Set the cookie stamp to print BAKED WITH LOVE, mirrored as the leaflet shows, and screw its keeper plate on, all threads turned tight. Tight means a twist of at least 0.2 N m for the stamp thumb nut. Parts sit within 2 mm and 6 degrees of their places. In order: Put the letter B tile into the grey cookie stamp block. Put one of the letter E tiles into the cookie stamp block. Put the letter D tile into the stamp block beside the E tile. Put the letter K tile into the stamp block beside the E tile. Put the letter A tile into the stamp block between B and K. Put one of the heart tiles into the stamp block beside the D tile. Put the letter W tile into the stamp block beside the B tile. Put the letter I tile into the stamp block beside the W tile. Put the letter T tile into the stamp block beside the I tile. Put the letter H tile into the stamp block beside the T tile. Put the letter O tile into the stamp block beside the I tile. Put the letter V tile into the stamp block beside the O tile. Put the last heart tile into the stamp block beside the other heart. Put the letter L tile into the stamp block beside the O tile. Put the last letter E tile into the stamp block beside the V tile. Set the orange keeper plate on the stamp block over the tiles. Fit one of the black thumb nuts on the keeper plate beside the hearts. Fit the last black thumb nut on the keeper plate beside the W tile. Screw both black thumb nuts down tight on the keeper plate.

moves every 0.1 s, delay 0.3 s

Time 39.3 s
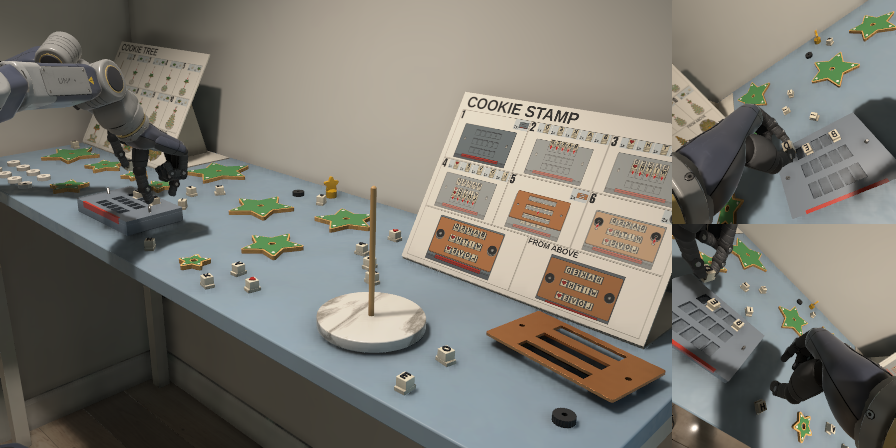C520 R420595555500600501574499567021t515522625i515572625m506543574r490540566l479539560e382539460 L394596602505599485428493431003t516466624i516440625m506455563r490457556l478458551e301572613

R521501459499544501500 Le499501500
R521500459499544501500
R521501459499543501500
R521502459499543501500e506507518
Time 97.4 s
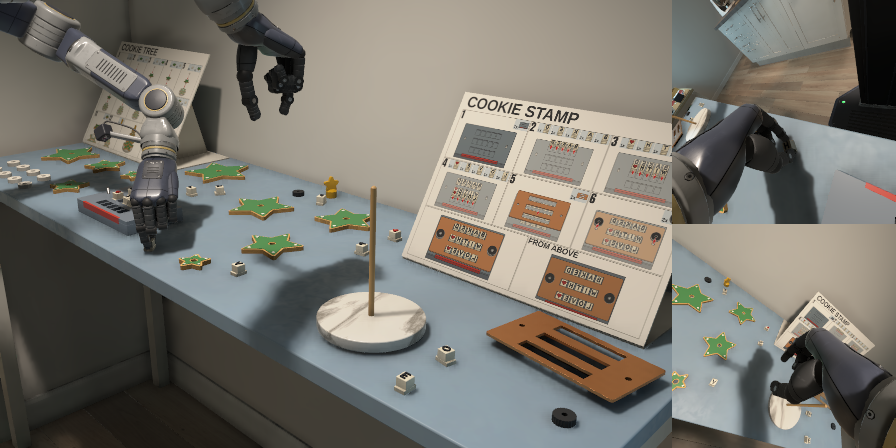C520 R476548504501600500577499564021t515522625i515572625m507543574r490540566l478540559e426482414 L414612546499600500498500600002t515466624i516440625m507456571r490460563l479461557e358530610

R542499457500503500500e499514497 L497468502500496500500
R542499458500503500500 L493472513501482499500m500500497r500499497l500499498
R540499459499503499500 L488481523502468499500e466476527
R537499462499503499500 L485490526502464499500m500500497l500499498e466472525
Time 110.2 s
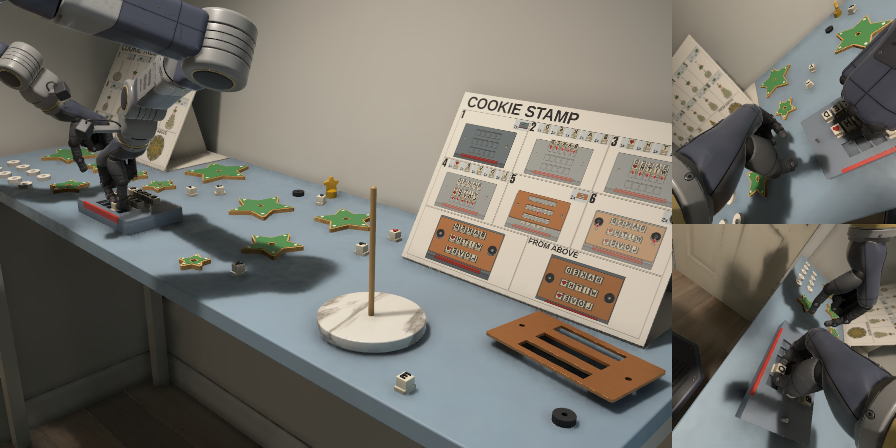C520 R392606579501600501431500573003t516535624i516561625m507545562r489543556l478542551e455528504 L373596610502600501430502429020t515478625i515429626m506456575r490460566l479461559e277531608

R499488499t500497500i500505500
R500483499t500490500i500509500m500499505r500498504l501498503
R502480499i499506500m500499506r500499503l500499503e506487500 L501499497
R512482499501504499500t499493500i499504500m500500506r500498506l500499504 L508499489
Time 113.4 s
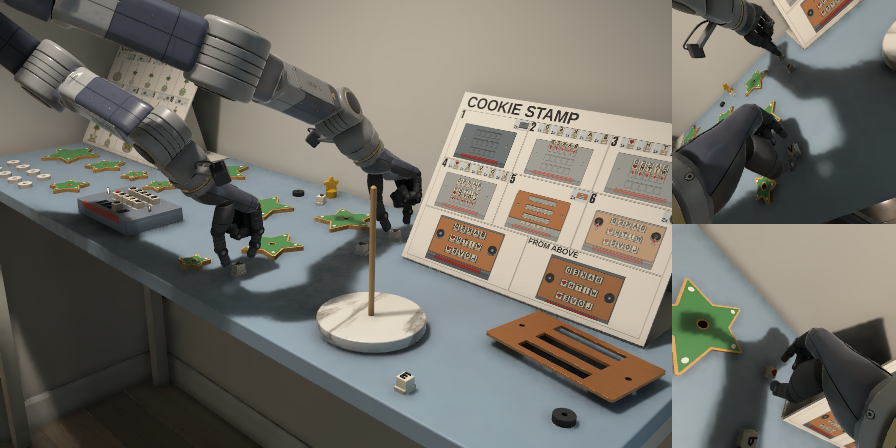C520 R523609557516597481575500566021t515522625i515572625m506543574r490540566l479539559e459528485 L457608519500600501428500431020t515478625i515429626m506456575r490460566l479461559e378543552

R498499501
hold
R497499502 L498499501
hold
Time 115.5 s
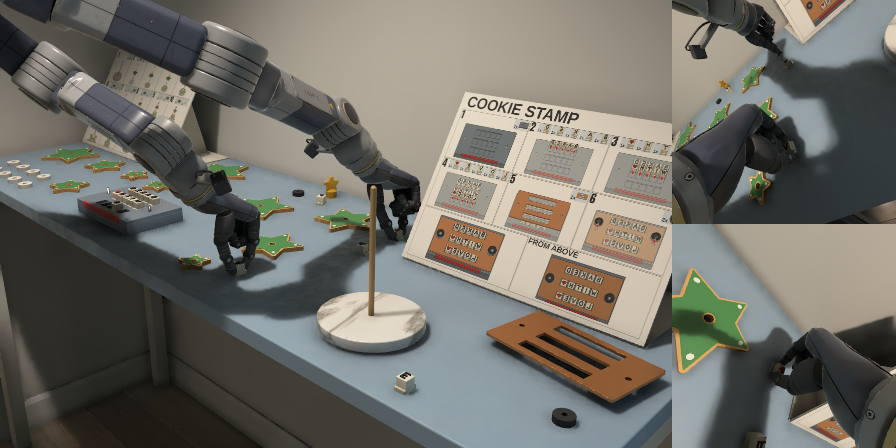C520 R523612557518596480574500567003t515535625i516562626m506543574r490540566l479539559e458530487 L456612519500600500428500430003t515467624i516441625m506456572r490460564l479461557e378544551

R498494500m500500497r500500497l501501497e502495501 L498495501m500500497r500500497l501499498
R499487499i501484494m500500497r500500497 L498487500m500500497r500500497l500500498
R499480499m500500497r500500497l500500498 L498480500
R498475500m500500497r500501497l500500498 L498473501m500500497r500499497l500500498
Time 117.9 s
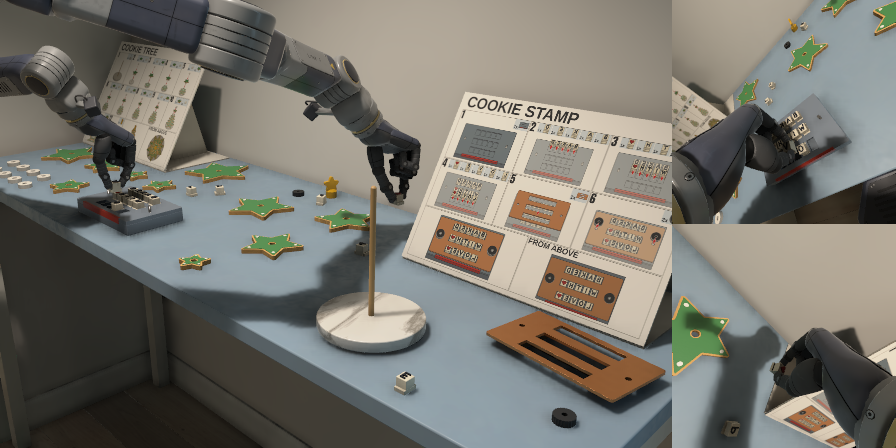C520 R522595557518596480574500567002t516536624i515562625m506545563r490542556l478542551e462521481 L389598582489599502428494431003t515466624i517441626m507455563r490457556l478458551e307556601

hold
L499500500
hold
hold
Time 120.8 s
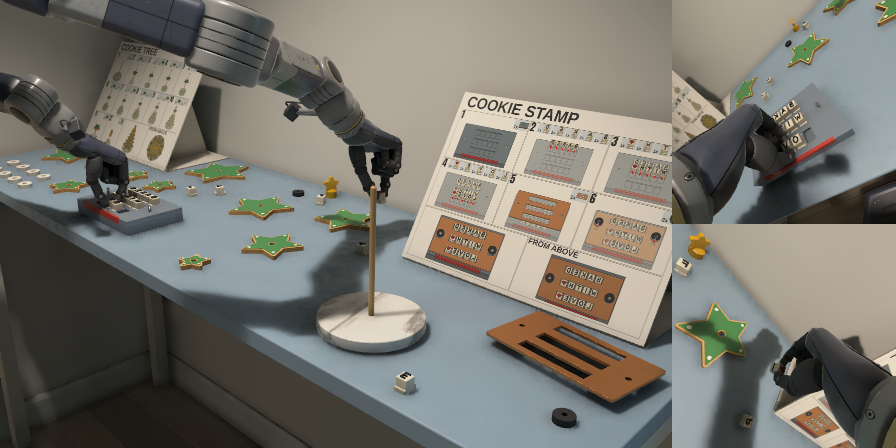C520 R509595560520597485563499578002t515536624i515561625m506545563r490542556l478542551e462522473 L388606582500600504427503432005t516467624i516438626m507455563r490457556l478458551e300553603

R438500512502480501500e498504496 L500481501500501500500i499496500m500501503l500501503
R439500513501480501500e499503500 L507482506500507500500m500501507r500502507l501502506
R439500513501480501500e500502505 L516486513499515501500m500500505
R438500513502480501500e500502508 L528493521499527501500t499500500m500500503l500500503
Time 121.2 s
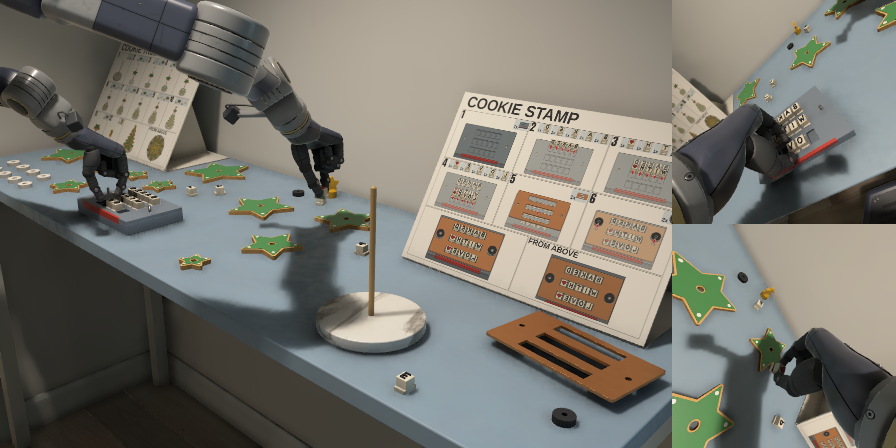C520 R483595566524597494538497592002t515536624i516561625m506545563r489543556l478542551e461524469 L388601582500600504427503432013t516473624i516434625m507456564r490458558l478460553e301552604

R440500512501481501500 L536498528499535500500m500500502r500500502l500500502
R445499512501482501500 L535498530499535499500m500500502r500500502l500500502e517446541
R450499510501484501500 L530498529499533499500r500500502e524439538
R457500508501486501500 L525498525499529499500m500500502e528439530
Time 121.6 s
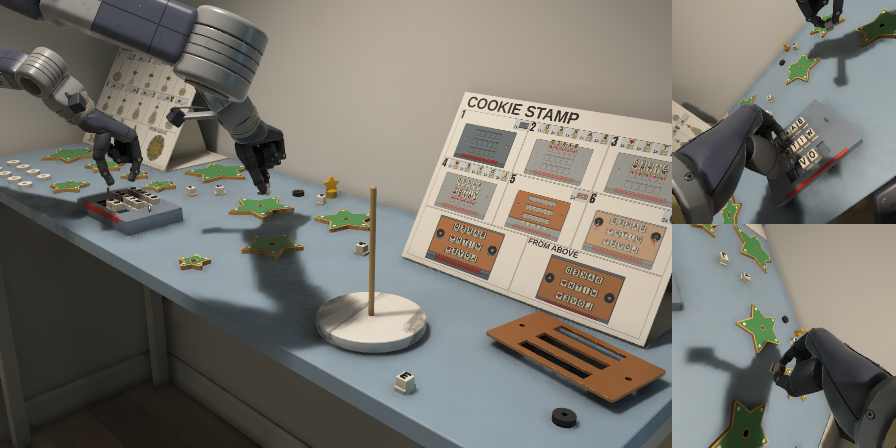C520 R459595571524597502512495599002t515536624i516561625m506545563r489543556l478542551e460525470 L395596588499600503413501450014t515474624i515433625m507456569r490460563l479461558e302546611

R466500506501489501500 L517498520499523499500m499500502e527446520
R473499504501491501500 L511498517499518499500m499500502e525459511
R475499504501492501500 L509499517500516500500m500500502e517477505
R475499504500492501500 L509499517500516500500e509500500
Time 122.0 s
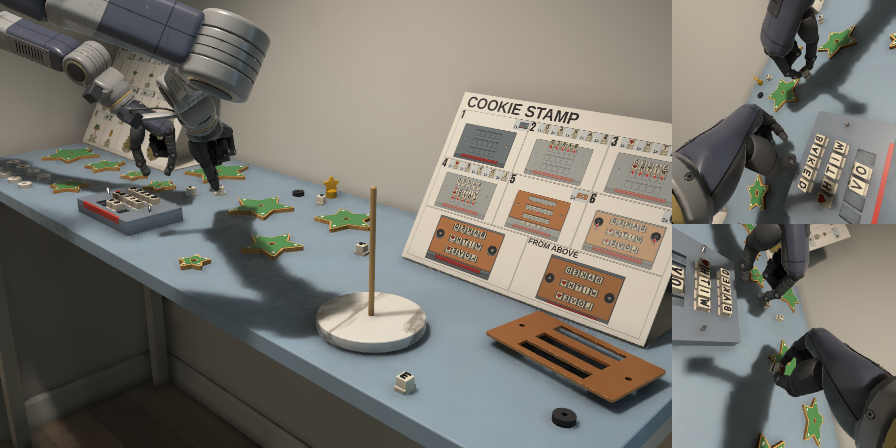C520 R436595577521597509486494599002t515536624i516561625m506545563r489543556l478542551e460526478 L409596601500600502400500502014t515474624i515433625m507457572r490460566l478461559e315516628

R472500505500491501500 L509499518500518500500e501524495
R468500507501490501500 L508500519500522500500e499538491
R465500507501489501500 L506501521499524500500e507540488
R462499507501488501500 L506503522499525500500e518533488
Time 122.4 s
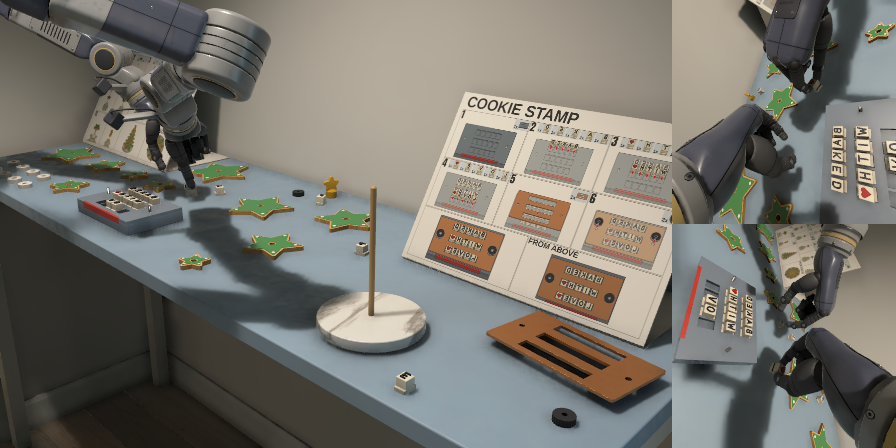C520 R426595579519597512475493597002t515536624i516561625m506545563r489543556l478542551e460526482 L413595608500600502403500523014t515474624i515433625m506457574r490460566l478461559e320511629

R456499509501485501500 L507513523500526500500
R449500511501483501500 L507522522501525500500
R446500512501482501500 L504526514501516500500
R446502511500483502500 L500526505501506500500
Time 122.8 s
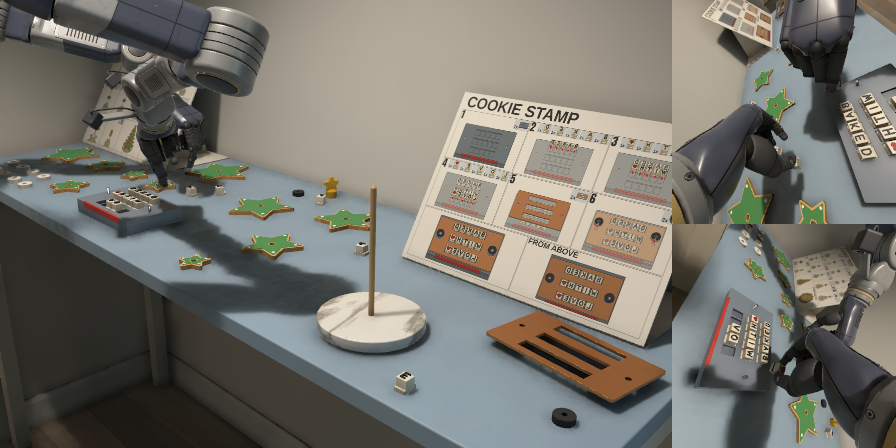C520 R409595583515597516457492590002t515536624i516561625m506545562r489543556l478542551e459526494 L417597618501600500419501559014t515474624i515433625m507457574r490460566l478461559e326528624

R457507507500487502500e486495535 L498516500
R473512504501491501500 L498505499
R488509501
hold
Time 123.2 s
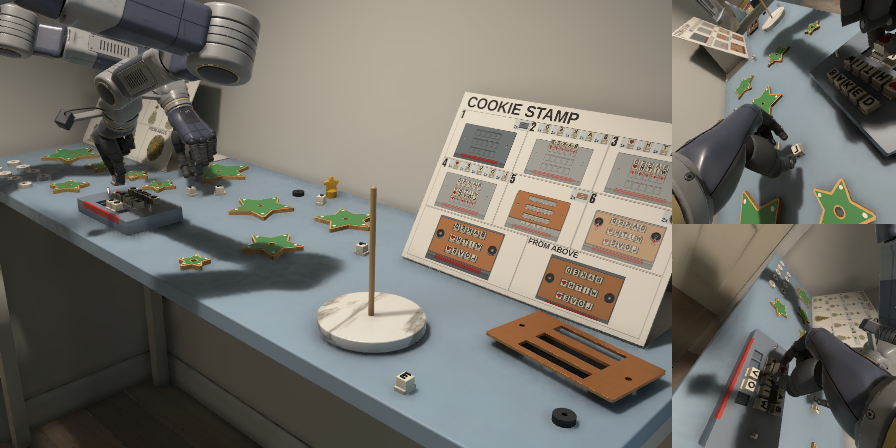C520 R386596589508598520435490576002t515536624i516561625m506545562r489543556l478542551e453525511 L419608623500600500432500574014t515474624i515433625m507457574r490460566l478461559e335532620

hold
hold
hold
R499500499
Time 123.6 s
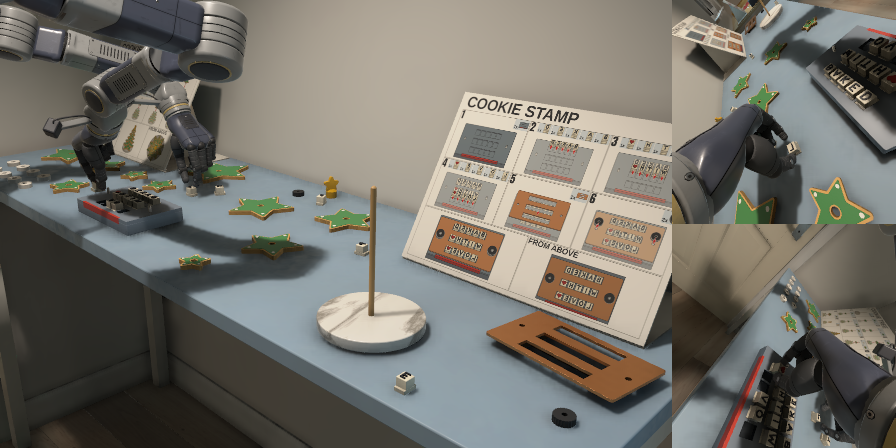C520 R381600590507598521431489572002t515536624i516561625m506545562r489543556l478542551e452526513 L419608623500600500432500573014t515474624i515433625m507457574r490460566l478461559e335532620

hold
L500498498
hold
L500499498
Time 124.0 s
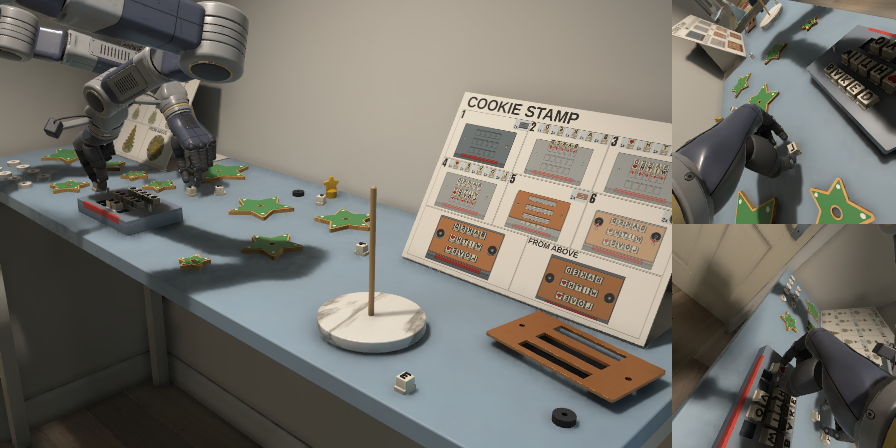C520 R381600590507598521432489572002t515536624i516561625m506545562r489543556l478542551e452526513 L419608624500600500432500573014t515474624i515433625m507457574r490460566l478461559e335532620

hold
hold
R501503497501501501500 Lt500505500i500495500
R503506497502503501500
R502508497
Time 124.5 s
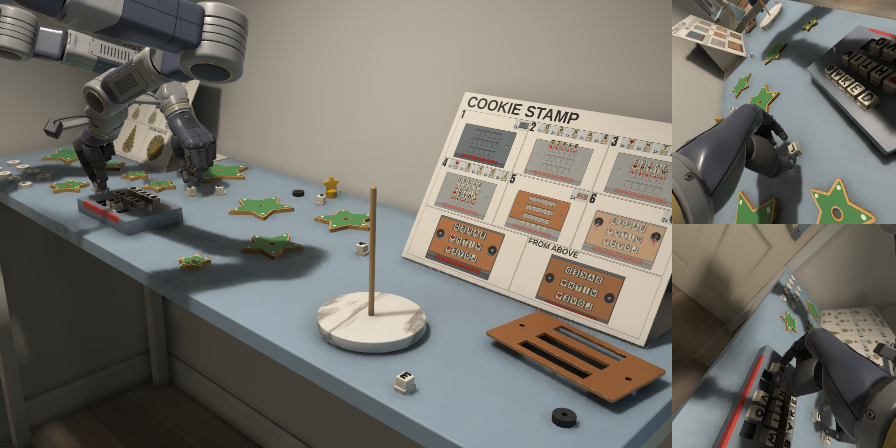C520 R381600590507598521432489572002t515536624i516561625m506545562r489543556l478542551e452526513 L419608623500600501432500573014t515474624i515433625m507457574r490460566l478461559e335532620

R501509498 Li500499500
R500508498
R499506499
R501503499
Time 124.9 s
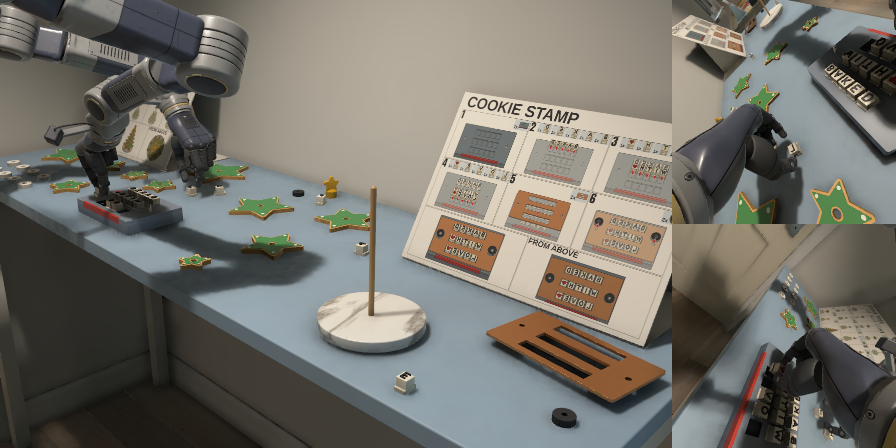C520 R382603589506597522434487574002t515536624i516561625m506545562r489543556l478542551e451531509 L419608623500600501432500573021t515478624i515428625m507457574r490460566l478461559e335532620

R502501499
R501501499500500495500
R498502499499500491500
R496503499498500491500
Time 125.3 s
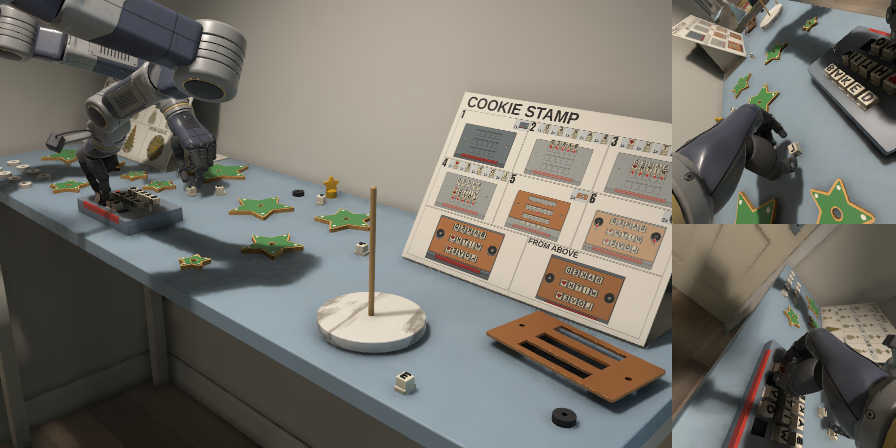C520 R382605589506597522434487574002t515536624i516561625m506545562r489543556l478542551e451532509 L419608623500600500432500573021t515478624i515428625m507457574r490460566l478461559e335532620

R497504499498500494500
hold
Rt504515495
hold
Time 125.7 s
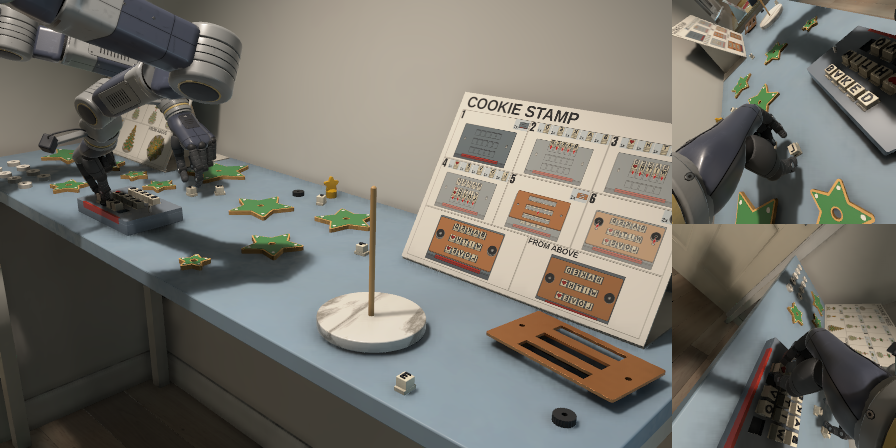C520 R382606589517596520433497574002t514536624i516561625m506545562r489543556l478542551e448533513 L419608623500600501432500573021t515478624i515428625m507457574r490460566l478461559e335532620

hold
R499497497502505501500
R499491497503509503500
R500486498502502507500
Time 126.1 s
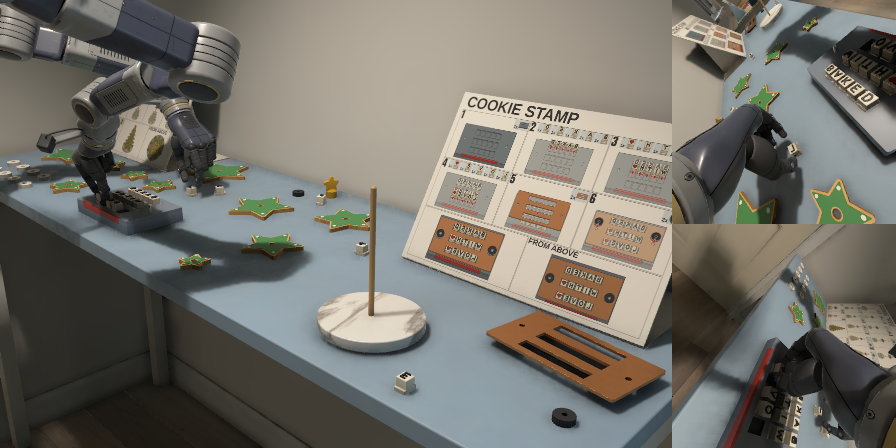C520 R382606589518596520433497574002t514536624i516561625m506545562r489543556l478542551e448533513 L419608623500600501432500573021t515478624i515428625m507457574r490460566l478461559e335532620

R502484499501493510500e517471502
R502489500501494507500e514472505
R501496500500498503500e505487503
R499499499e501497501
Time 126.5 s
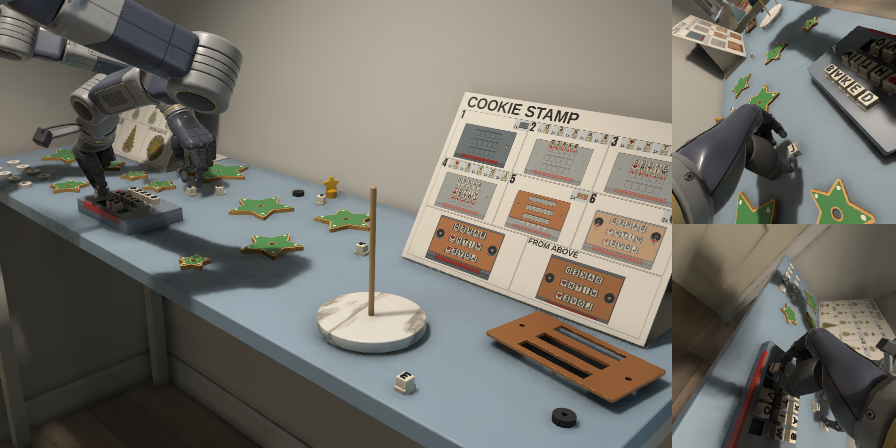C520 R382602589512597522436490576002t516536624i516561625m506545562r489543556l478542551e449536508 L419608623500600501432500573021t515478624i515428625m507457574r490460566l478461559e335532620

Re501498501
hold
hold
R500507499501498501500
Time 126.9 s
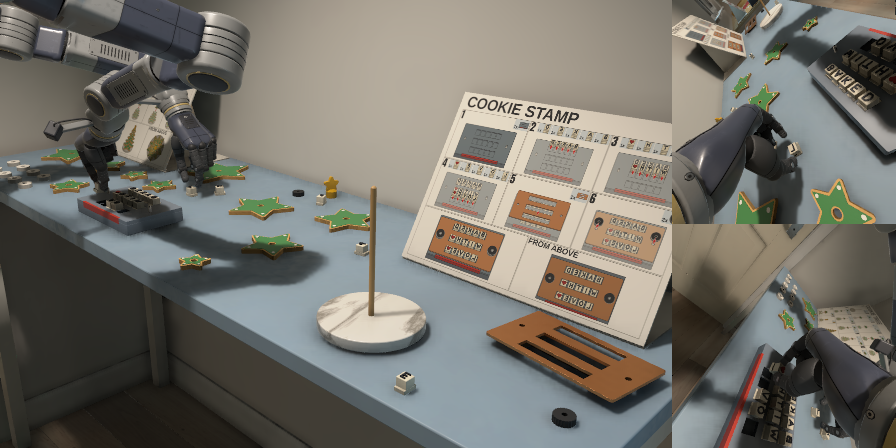C520 R382600589506597522434487574002t516536624i516561625m506545562r489543556l478542551e452529510 L419608623500600500432500573021t515478624i515428625m507457574r490460566l478461559e335532620

R500514499502496501500
R500513499
R500508499
R502504498
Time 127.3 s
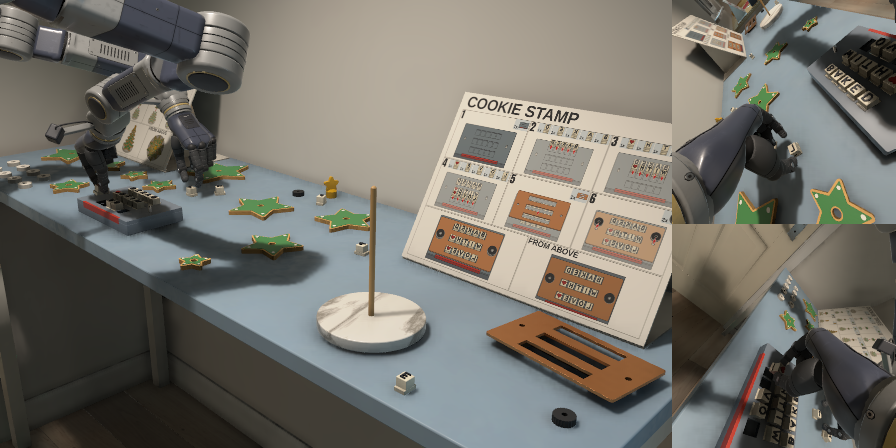C520 R382603589505597524432486572002t516536624i516561625m506545562r489543556l478542551e452530510 L419608623500600501432500573021t515478624i515428625m507457574r490460566l478461559e335532620

R503501498
R500501499499500495500
R497502500498500490500
R496503499498500491500
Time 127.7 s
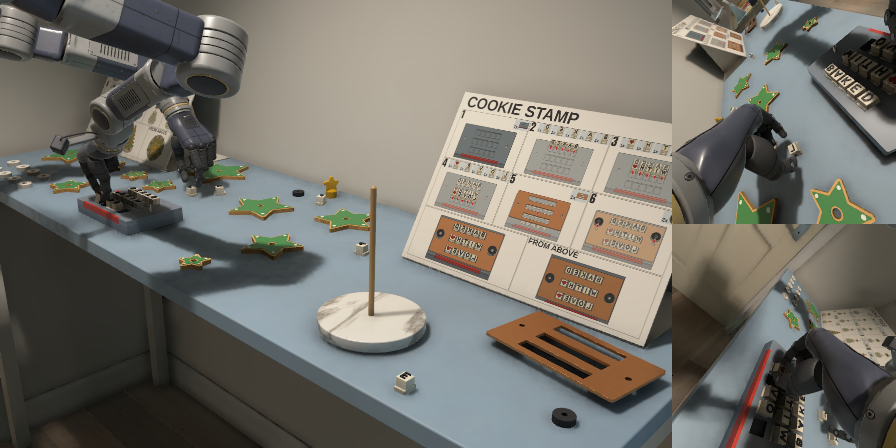C520 R382605589504597524431485571002t516536624i516561625m506545562r489543556l478542551e451530509 L419608623500600500432500573021t515478624i515428625m507457574r490460566l478461559e335532620

R497502499499500495500
R499501499
R499500498500500499500
R499500498
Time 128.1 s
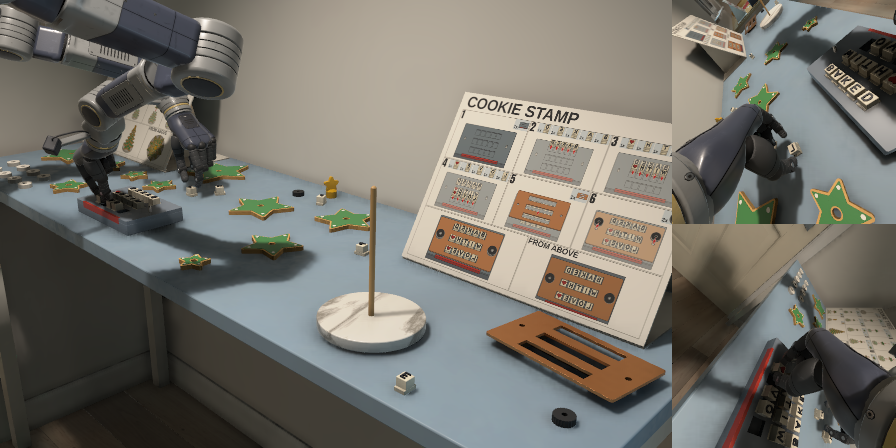C520 R382606590515596522430495571002t516536624i516561625m506545562r489543556l478542551e449532513 L419608623500600500432500573021t515478624i515428625m507457574r490460566l478461559e335532620

hold
hold
hold
R500501498
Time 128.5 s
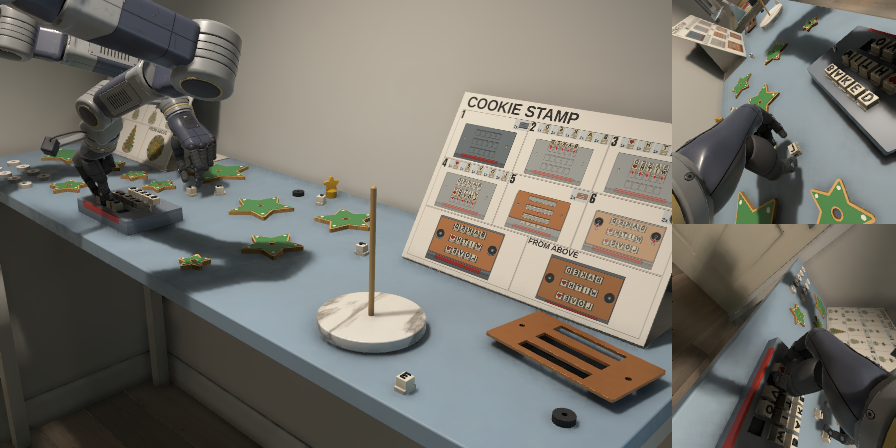C520 R382606589516596522430496571002t516536624i516561625m506545562r489543556l478542551e449532513 L419608623500600500432500573021t515478624i515428625m507457574r490460566l478461559e335532620

R500501497
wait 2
R499501498t501512496i502488496 L499506498499500501500t500496500i500504500
R499501499t500504499i500496499 L499512498499499501500t500495500i500505500
R499500499t500499500i500501500 L499510498i500505500
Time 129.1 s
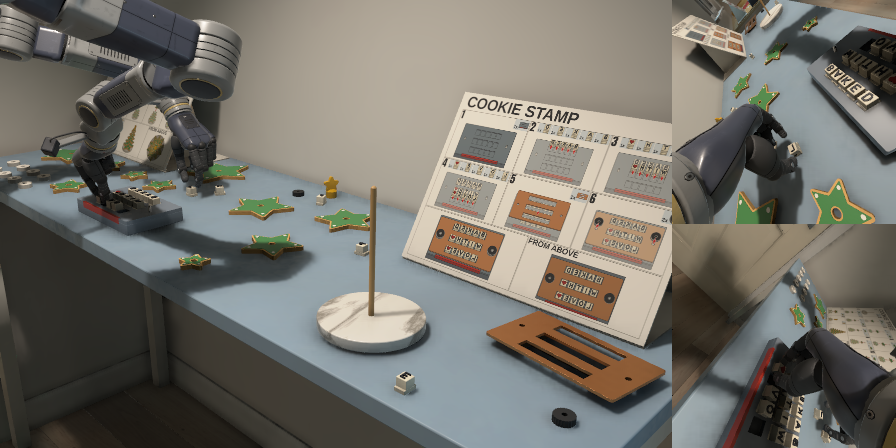C520 R382606589516596522430495571002t516536624i515561625m506545562r489543556l478542551e449532512 L419608623500600500432500573021t515478624i515428625m507457574r490460566l478461559e335532620

R498498499t500498500i500502500 L499504499t500496500i500505500
R498494499t500497500i500503500 Lt500496500i500505500
R499488499t500496500i500504500 Li500505500
R500483499t500489500i500509500m500499505r500499502l500498504 Lt500496500i500505500
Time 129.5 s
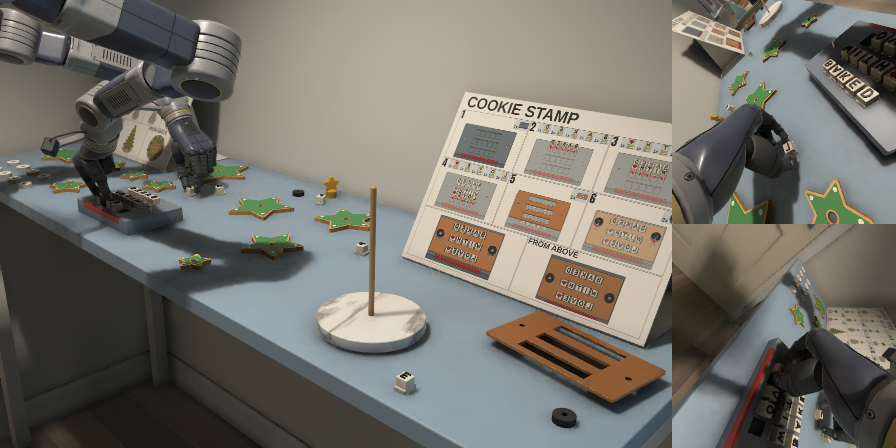C520 R382606589516596522430496571005t516534624i515563625m506545562r489543556l478542551e449532513 L419612623499600499431500573014t515474624i515433625m507457574r490460566l478461559e337534618

R500481499i500506500m500499506r500498506l500499503 Lt500496500i500505500
R500487499i500504500m500500506r500499504l501498505 Lt500496500i501506500
Rm500500506 Lt501500500i500502500
Rm500500505r500500502l501500502 Lt501494498i501507497m500500499l500500499
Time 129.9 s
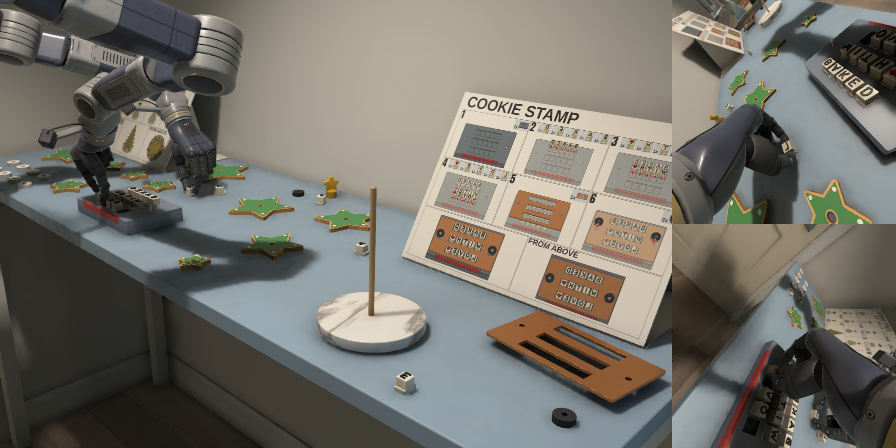C520 R381601589516596522430496571016t515526624i515570625m506544565r489542558l478540553e450529513 L419612623500600499431500573006t515469624i515439626m507457574r490460566l478461559e337534618

Rm500500504l500500502 Lt501487496i502513495m500500497r500500497l501500497
Rr500500502 L500498499t501482494i503516493
Rr500500502l500500502 L500495499m500500497r500500497l501499497
Rr500500502 L500488498i503516494m500500497r500500497l501500498
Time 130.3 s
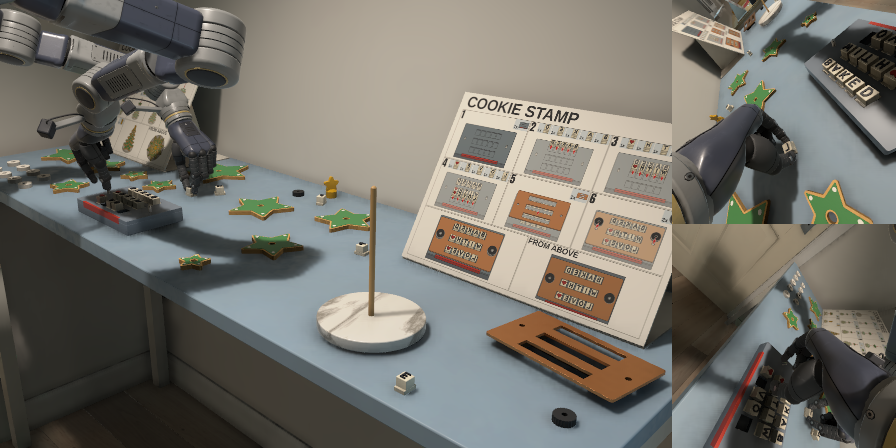C520 R381599589516596522430496571021t515522624i515572625m506544573r490541562l479540556e450528514 L419612623500600499431500573004t515469624i516442625m507457574r490460565l478461559e337534618

Rl501500502 L499483498m500500497l500500498e496490506
Rr500500501 L499487499t502483495m500500497r500500497l500500498
Rr500499501
Lm500500497r499499497l500499498
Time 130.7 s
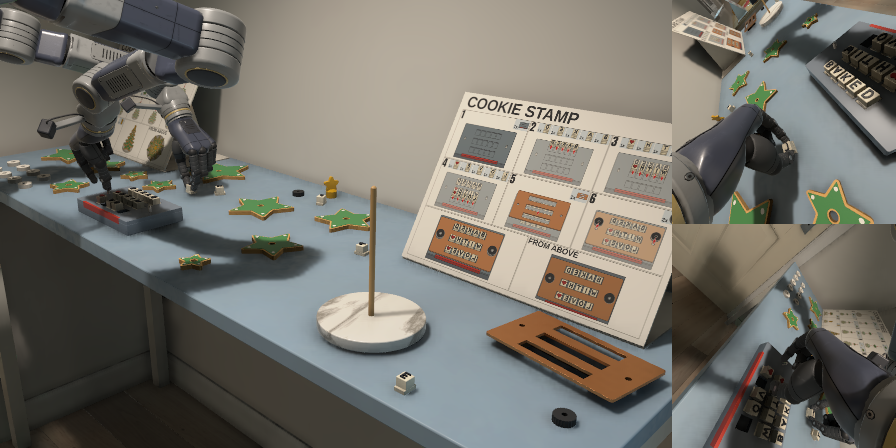C520 R381599589516596522430496571021t515522624i515572625m506544574r490541564l478539558e450528514 L419609623500600500431500573003t515467624i516442625m507457570r491460561l479460555e335532620

hold
L499499498m500500497l500499498
R500499499 Lr500499498
Le501504498
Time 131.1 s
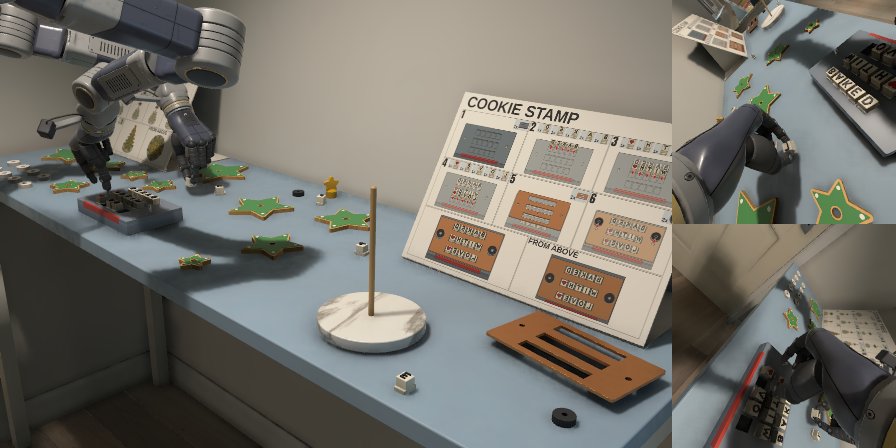C520 R381599589516596522430496571021t515522624i515572625m506544574r490540566l479539560e450528514 L419607623500600499431500573003t515467624i517442625m507456566r490459558l479459553e335531620

Lt503484495m500499499r500499499l500499499e501511494
Le501516491
Le502516489
Le503516489
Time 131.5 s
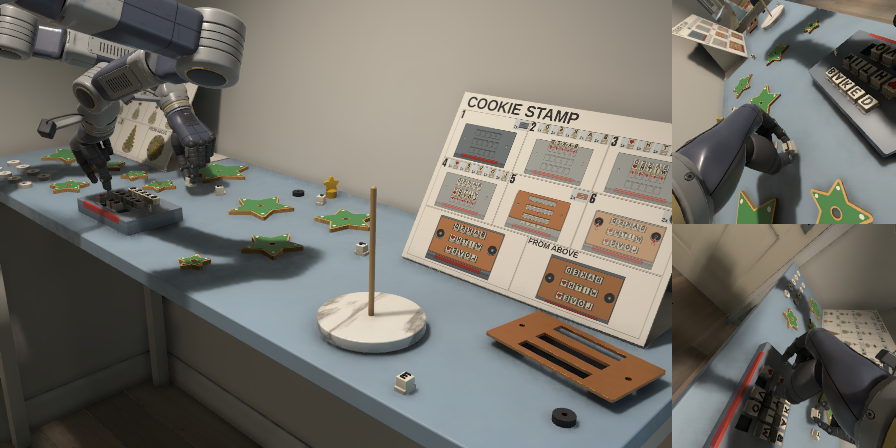C520 R381599589516596522430496571021t515522624i515572625m506544574r490540566l479539560e450528514 L419607623500600499431500573003t515467624i517442625m507456564r490458556l478459551e335533620

Le504515489
Le505515488
Le506513489
hold
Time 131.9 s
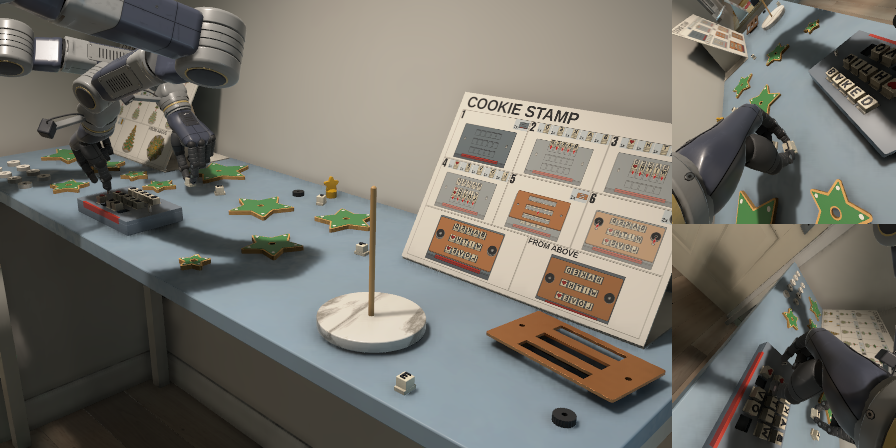C520 R381599589516596522430496571021t515522624i515572625m506544574r490540566l479539560e450528514 L419607623500600499431500573003t515467624i517442625m507455563r490458556l478458551e335541615

hold
hold
L500499499
Re498508495
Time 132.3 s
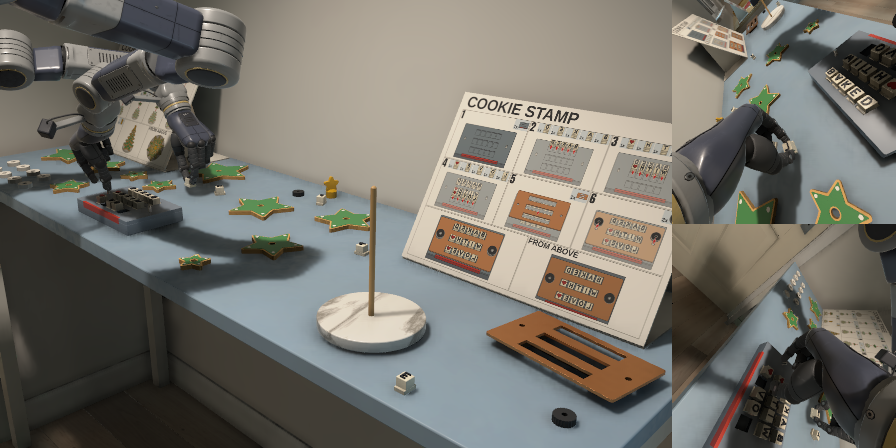C520 R382599589516596522430496571021t515522624i515572625m506544574r490540566l479539560e450528514 L419607623499600499431500573003t515467624i517442625m507455563r490458556l478458551e335544612

Re495522487
Re492530482
Re488532481
Re485531481
Re482530482
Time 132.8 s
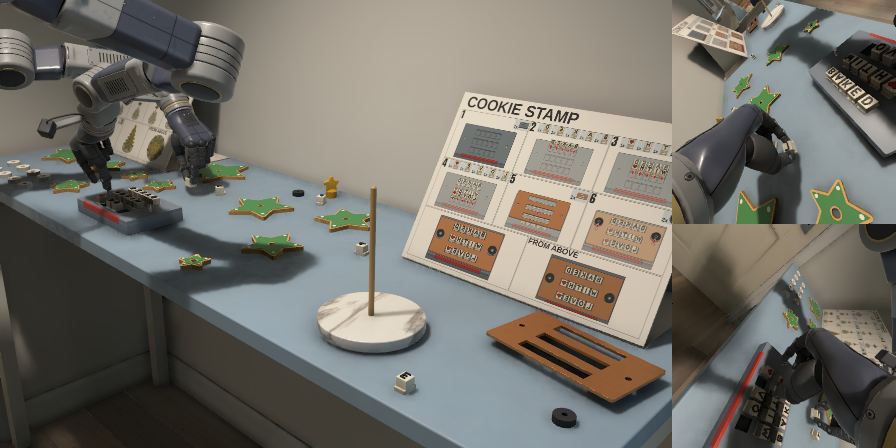C520 R381599589516596522430496571021t515522624i515572625m506544574r490540566l479539560e449536509 L419607623500600499431500573003t515467624i517442625m507455563r490458556l478458551e335544612

Re480530483
Re480526485
Re487515492
hold
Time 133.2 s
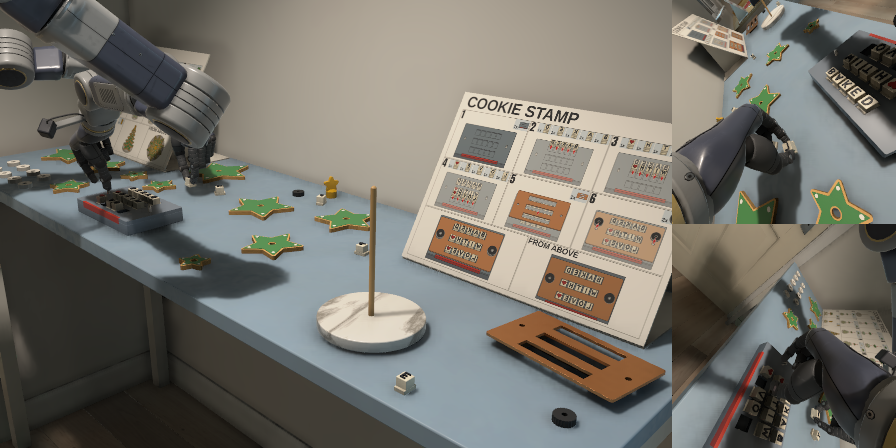C520 R381599589516596522430496571021t515522624i515572625m506544574r490540566l479539560e441550500 L419607623500600499431500573003t515467624i517442625m507455563r490458556l478458551e336544612

hold
R500487499 L500491499
R499472499 L500482499500499500500t503483494i502516494m500499499r500499500
R499458499 L503478499501493500500
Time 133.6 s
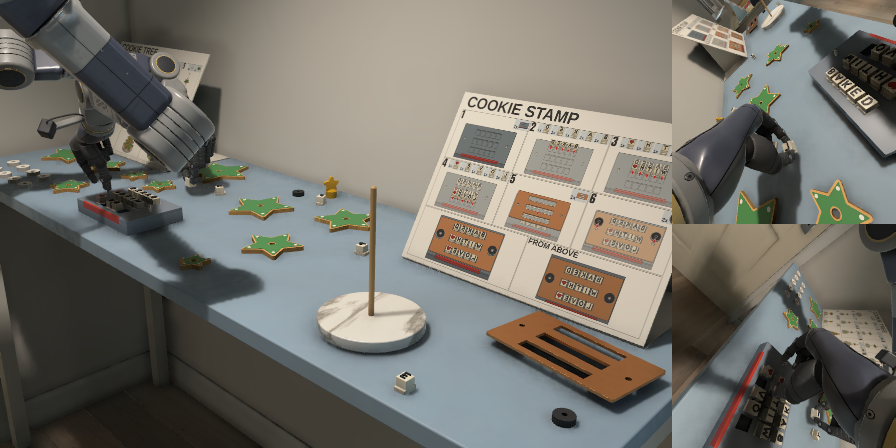C520 R382599589516596522430496571021t515522624i515572625m506544574r490540566l479539560e438554498 L419607623500600499431500573003t515467624i517442625m507455563r490458556l478458551e336544612

R499449499 L507480499501486500500
R499443499 L511484499502480500500
R500440498e513472523 L514487498502476500500
R503440496499501500500e514469522 L516492498502473500500
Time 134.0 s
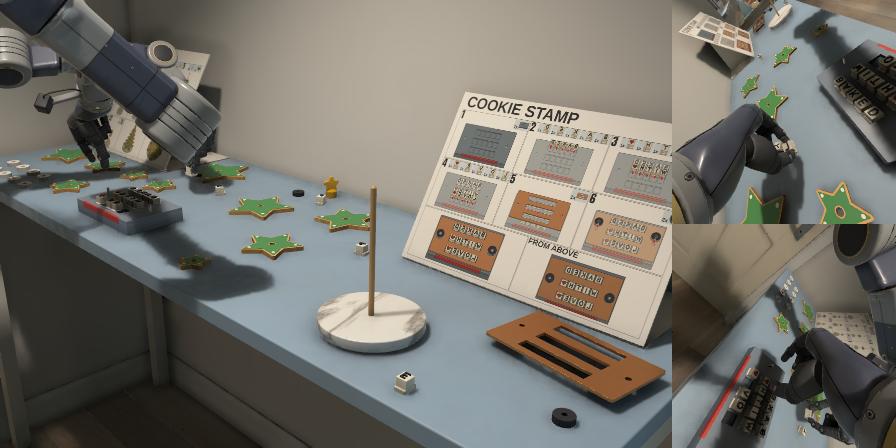C520 R382582590516596522430495571021t515522624i515572625m506544574r490540566l479539560e441549503 L421599623500600500424499565004t516467624i516441625m507454562r490457556l478458551e333544613

R507443491499502500500e513472516 L515497497503471500500
R517454479499506501500e514482498 L508499489503470500500
R528468466499510501500e517492477 L500499481503470501500
R536484457498512501500e516503460 L492499474502472501500
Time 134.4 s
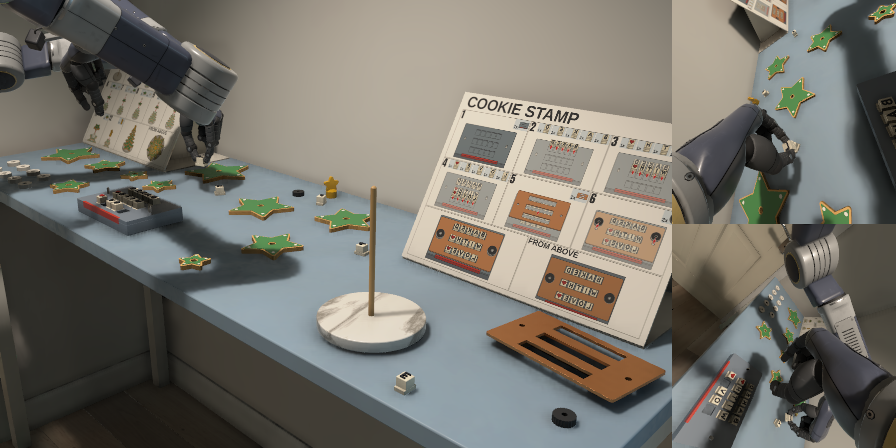C520 R383557588516596521431496572021t515522624i515572625m506544574r490540566l479539560e447537511 L427596623498600503405497531004t516467624i516441625m507454562r490457556l478458551e329546612

R539495453498513502500e512510449 L486499469502475501500
R540499454498514502500 L480499467502478501500
R541500454498514502500 L476500466501480501500
R540501454498514502500 L474500466501482501500
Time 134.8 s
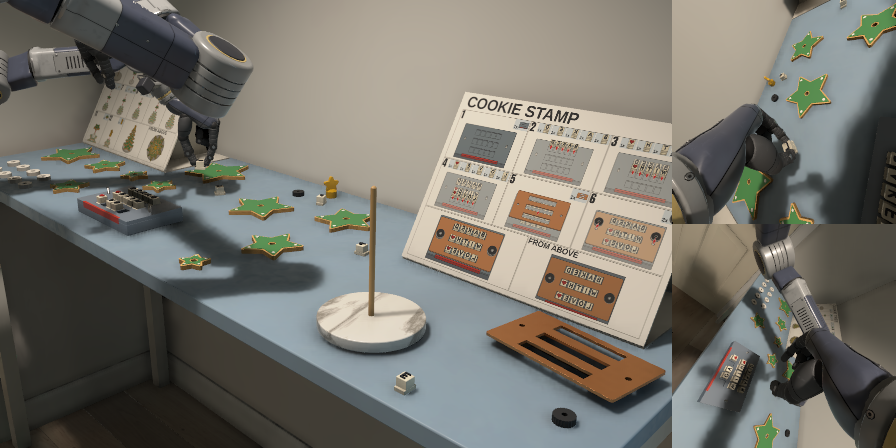C520 R397548571517597517444496583021t515522624i515572625m506544574r490540566l479539560e453537496 L424595613495600505401496489004t516467624i516441625m507454562r490457556l478458551e323554605

R539501454498514501500 L473500466501483502500
R540500455498514501500e480510438 L472501466501484502500
R540500455498513502500e473509440 L472502466501484503500
R540501454498513502500e466510446 L473502466501484503500
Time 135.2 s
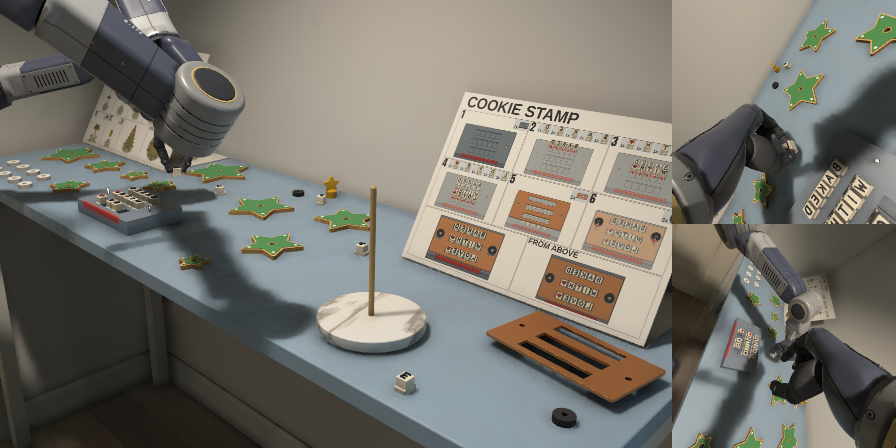C520 R413548553517598512460496592021t515522624i515572625m506544574r490540566l479539560e452542475 L415595600494600506406496465004t516467624i516441625m507454562r490457556l478458551e318562595

R540501454498514502500e463510454 L474503468500485503500t501484495
R540500455499514502500e463508463 L477504472500487502500
R541500455499514503500e465506470 L479506477500489502500
R541500455499514503500e469503476 L484510483500492502500
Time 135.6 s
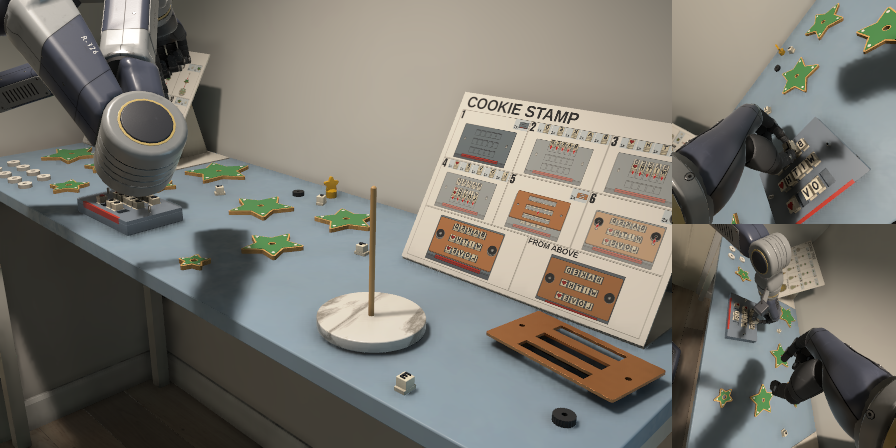C520 R432548531516599506482497598021t515522624i515572625m506544574r490540566l479539560e435548445 L403595584491599504419495441004t516467624i516441625m507454562r490457556l478458551e313570574

R540500455499514502500e474500481 L489512489500494502500
R540500455499514502500e479498485 L494508494
R540500455499513502500e485496487 L497503498
R539500454499513502500e490494488
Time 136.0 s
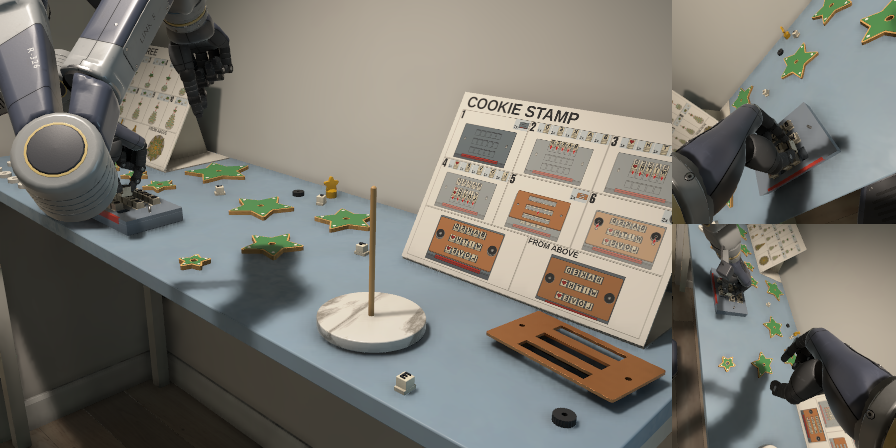C520 R450548511513599502503497600021t515522624i515572625m506544574r490540566l479539560e421550434 L396599576489599503428494431004t516467624i516441625m507454562r490457556l478458551e310570573

R539499454499514502500e494493489 L498500500
R539499454500514502500e498491490
R539499455500513501500e501489490
R539499455500513501500e506494497
